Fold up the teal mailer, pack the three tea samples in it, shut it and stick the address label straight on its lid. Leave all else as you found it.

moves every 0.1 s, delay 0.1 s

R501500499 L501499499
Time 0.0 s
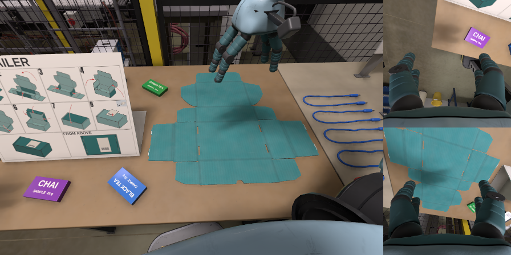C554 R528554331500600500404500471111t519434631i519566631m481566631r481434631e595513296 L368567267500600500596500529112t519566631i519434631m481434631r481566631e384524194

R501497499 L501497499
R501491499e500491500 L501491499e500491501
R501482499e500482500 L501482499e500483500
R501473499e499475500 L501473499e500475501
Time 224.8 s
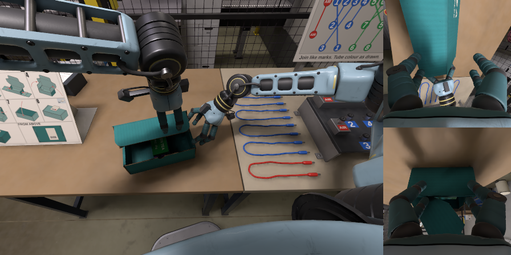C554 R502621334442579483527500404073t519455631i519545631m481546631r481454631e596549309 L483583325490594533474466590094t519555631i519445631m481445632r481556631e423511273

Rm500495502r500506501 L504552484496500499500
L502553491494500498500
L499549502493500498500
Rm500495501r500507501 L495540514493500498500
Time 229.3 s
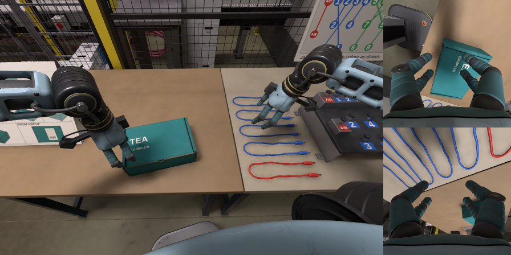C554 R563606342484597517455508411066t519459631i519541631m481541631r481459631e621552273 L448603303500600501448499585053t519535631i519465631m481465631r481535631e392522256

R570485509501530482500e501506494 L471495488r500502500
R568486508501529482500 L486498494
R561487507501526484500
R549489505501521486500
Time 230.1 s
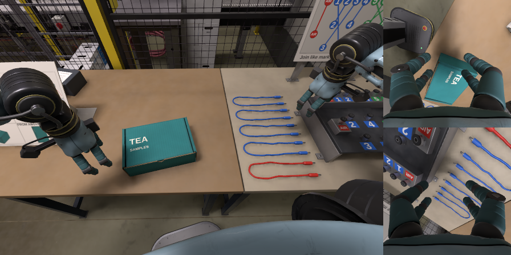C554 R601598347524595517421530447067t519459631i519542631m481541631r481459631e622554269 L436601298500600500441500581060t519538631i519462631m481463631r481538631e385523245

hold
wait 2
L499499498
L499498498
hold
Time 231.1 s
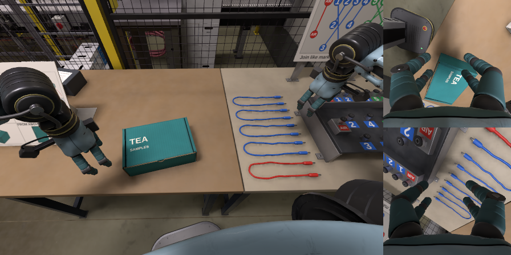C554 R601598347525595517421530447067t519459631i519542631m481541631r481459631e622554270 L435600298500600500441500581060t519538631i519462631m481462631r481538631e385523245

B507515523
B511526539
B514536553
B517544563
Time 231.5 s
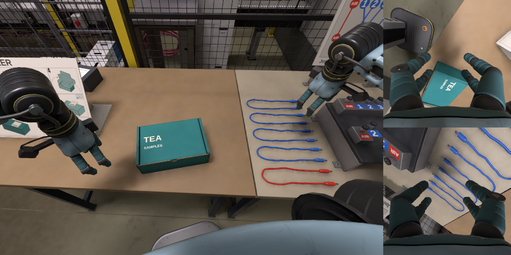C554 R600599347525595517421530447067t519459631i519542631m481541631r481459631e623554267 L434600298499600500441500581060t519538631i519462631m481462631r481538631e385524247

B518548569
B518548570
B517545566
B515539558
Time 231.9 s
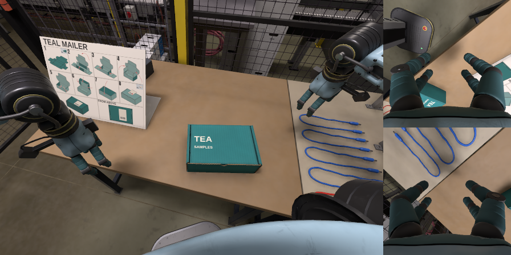C554 R601598347526595517421531447067t519459631i519542631m481541631r481459631e626554266 L436601298500600500441500581060t519538631i519462631m481462631r481538631e388523247

B512531546
B509522532
B505511516
B505503508
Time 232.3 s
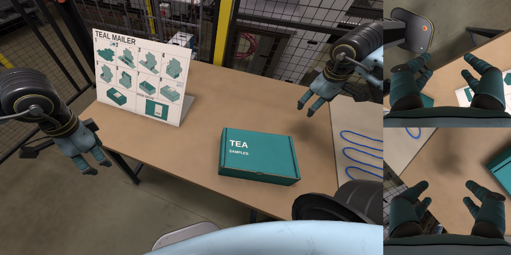C554 R602598347526595517421531447067t519459631i519542631m481541631r481459631e624554269 L436601298500600500441500581060t519538631i519462631m481462631r481538631e387523245

B513501513
B524503525
B535505537
B544507546
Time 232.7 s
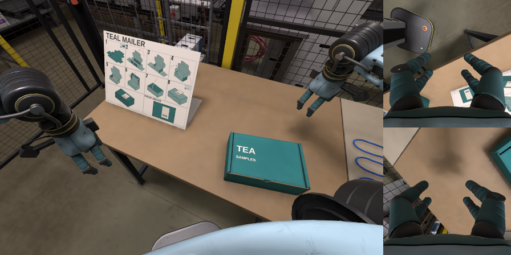C554 R600598348525595517420530447067t519459631i519542631m481541631r481459631e621554268 L435600299499600500441499581060t519538631i519462631m481462631r481538631e384523247

B550508552
B553509556
B554510557
B552510556
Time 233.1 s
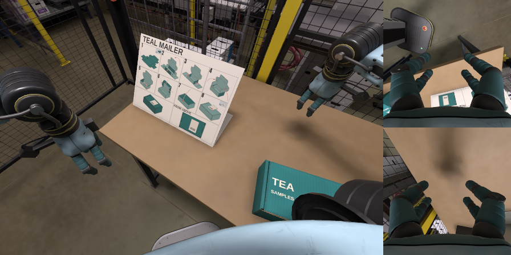C554 R601598347525595517421530447067t519459631i519542631m481541631r481459631e624554264 L435600298500600500441500581060t519538631i519462631m481462631r481538631e386523245

B548509552
B543507546
B535506537
B524504526
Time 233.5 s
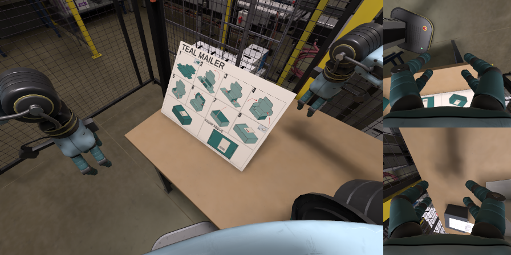C554 R601598346526595517421531447067t519459631i519542631m481541631r481459631e624554265 L436600298500600500441500581060t519538631i519462631m481462631r481538631e386523244

B513502514
hold
hold
hold
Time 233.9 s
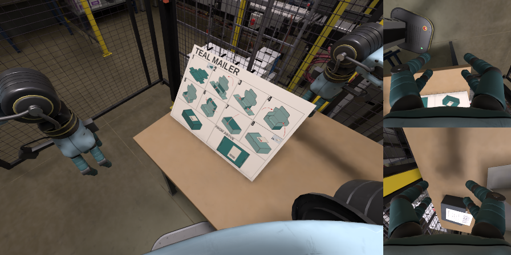C554 R601598346525595517421531447067t519459631i519542631m481541631r481459631e622554269 L436600297500600500441500581060t519538631i519462631m481462631r481538631e385523244

hold
hold
R499500500
hold
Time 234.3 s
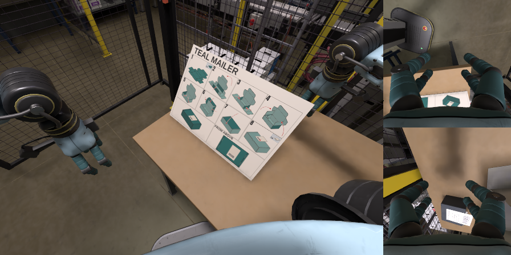C554 R601598347525595517421530447067t519459631i519542631m481541631r481459631e622554270 L435600298500600500441500581060t519538631i519462631m481462631r481538631e385523245

hold
R489501507
R478503518
R467505528500501500500
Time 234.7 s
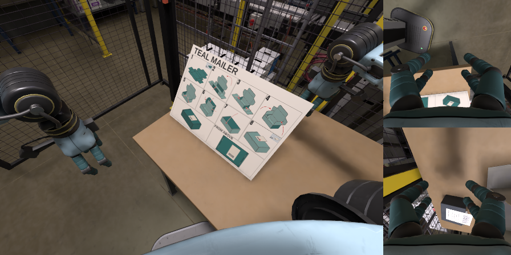C554 R599599348525595517421530447067t519459631i519542631m481541631r481459631e621554271 L435600298499600500441500581060t519538631i519462631m481462631r481538631e384523245

R462506532
R459507533500501501500
R458507533
R459508533
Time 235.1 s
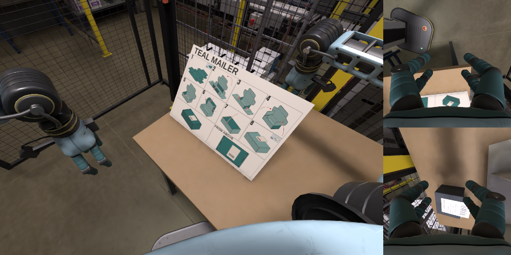C554 R587601359526595516420530448067t519459631i519542631m481541631r481459631e616547285 L436600298499600500441500581060t519538631i519462631m481462631r481538631e385523245

R459510533501500501500
R461516532e465489539
R463521529e465494535
R469522525
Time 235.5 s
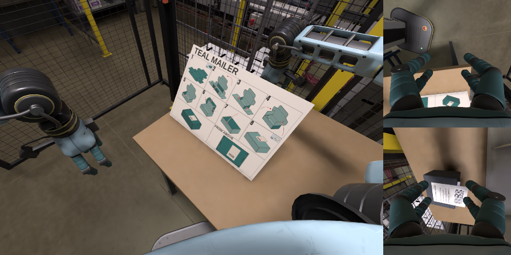C554 R573606371525596515419529448067t519459631i519542631m481541631r481459631e605543300 L436600298499600500441500581060t519538631i519462631m481462631r481538631e385523245

R475519519
R485512511
hold
hold
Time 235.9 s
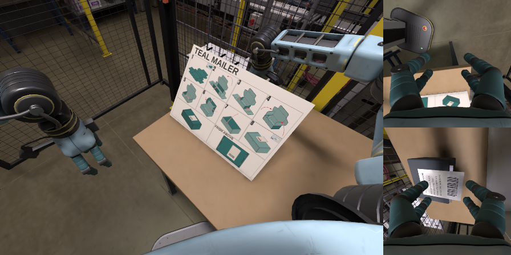C554 R565612377525596515419529449067t519459631i519542631m481541631r481459631e596543308 L436600298500600500441500581060t519538631i519462631m481462631r481538631e385523245

R500499499
hold
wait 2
R500499499
R500498499
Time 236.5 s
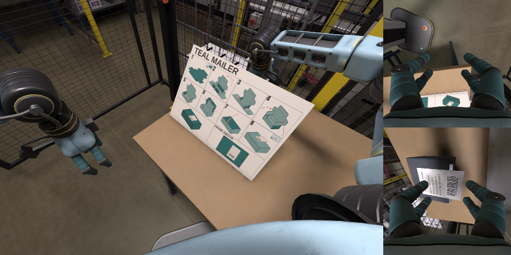C554 R565612378525596516419529449067t519459631i519542631m481541631r481459631e595543308 L436600298500600500441500581060t519538631i519462631m481462631r481538631e385523245

hold
hold
R500499499
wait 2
R499511500500501499500
R498521501501501498500
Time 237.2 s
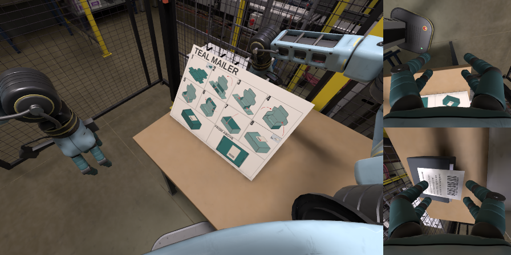C554 R565612378525596516420529448067t519459631i519542631m481541631r481459631e595543308 L436600298500600500441500581060t519538631i519462631m481462631r481538631e385523245

R498525502501501498500
R500520502501500498500
R504512502502500498500
R508505503502500497500t500505500i500495500m500495500r500505500
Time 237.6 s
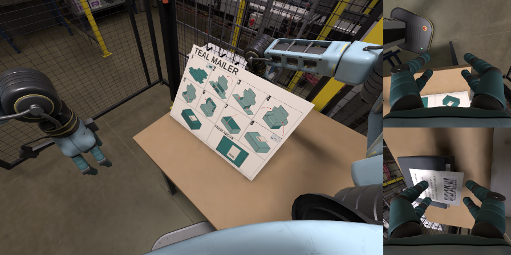C554 R564620379527595516420531449067t519459631i519542631m481541631r481459631e593545310 L436600298500600500441500581060t519538631i519462631m481462631r481538631e385523245

R511500505502500497500
R510499505502500497500t500505500i500495500m500495500r500505500
R506498503502500498500t500505500i500495500m500495500r500505500
R501498500t500505500i500495500m500495500r500505500
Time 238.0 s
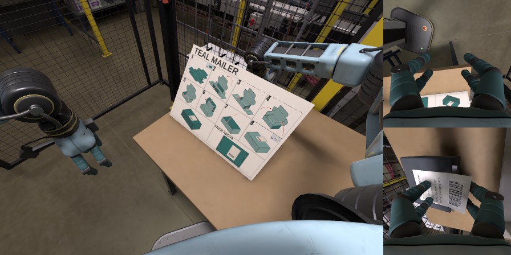C554 R568621381530594518421535450058t519463631i519538631m481537631r481463631e593546310 L436600298500600500441500581060t519538631i519462631m481462631r481538631e385523245

R498498498t500505500i500495500m500495500r500505500
R497498497t500505500i500495500m500495500r500505500
R497497497t500505500i500495500m500495500r500505500
R497497497t500505500i500495500m500495500r500505500
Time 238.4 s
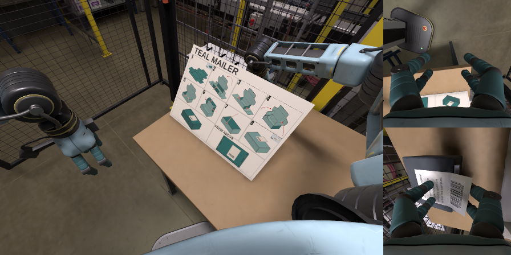C554 R568620381531593519421536451047t519469631i519532631m481532631r481468631e593546310 L436600298500600500441500581060t519538631i519462631m481462631r481538631e385523245

R498497497t500505500i500495500m500495500r500505500
R497498497499500501500t500505500i500495500m500495500r500505500
R497498497t500505500i500495500m500495500r500505500
R497497497t500505500i500495500m500495500r500505500
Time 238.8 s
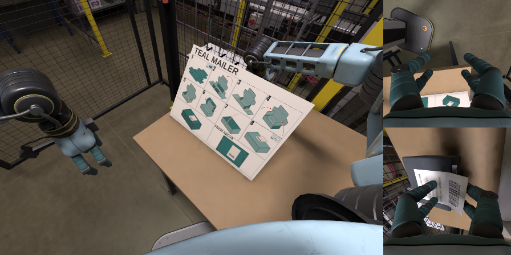C554 R567620380531593519421536450035t519475631i519527631m481527631r481474631e593545310 L436600298500600500441500581060t519538631i519462631m481462631r481538631e385523245

R497497497t500505500i500495500m500495500r500505500
R497497497500500501500t500505500i500495500m500495500r500505500
R497497497t500505500i500495500m500495500r500505500
R497497497499500501500t500505500i500495500m500495500r500505500
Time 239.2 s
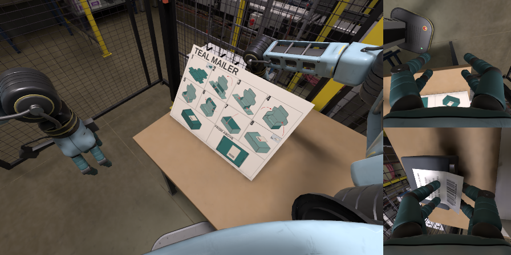C554 R566619379530594519421535450024t519481631i519521631m481521631r481479631e593545310 L436600298500600500441500581060t519538631i519462631m481462631r481538631e385523245

R497498497499500501500t500505500i500495500m500495500r500505500
R497498497499500502500t500505500i500495500m500495500r500505500
R497498497t500505500i500495500m500495500r500505500
R498497498t500505500i500495500m500495500r500505500
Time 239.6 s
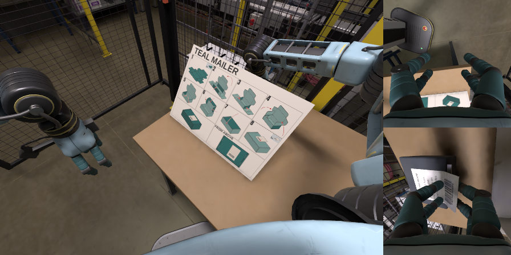C554 R565619379528594518420533450012t519487631i519516631m481515631r481485631e593545310 L436600298500600500441500581060t519538631i519462631m481462631r481538631e385523245

R498497498499500501500t500505500i500495500m500495500r500505500
R497497497499500502500t500505500i500495500m500495500r500505500
R497498497499500502500t500504500i500495500m500495500r500505500
R497498497499500502500t500501500i500499500m500494500r500505500
